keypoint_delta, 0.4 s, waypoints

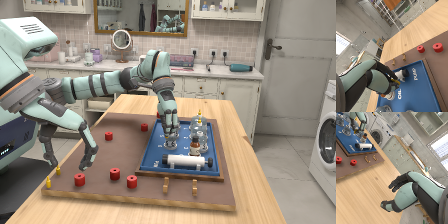R -155 237 412, 0 100 0, 100 0 8, 35, tips 13 16 104, 18 63 105, 3 63 105. L 9 314 732, 2 100 -3, -44 4 89, 0, tips 12 -33 104, 18 -50 105, 3 -41 104. Base. Camera 425, 1 33 94, 100 -4 0

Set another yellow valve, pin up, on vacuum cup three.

R500500500505500500496500500t500500500i500499500m500500500 L576491548505501492508501505t501493498i499506498m500500500 B500500500
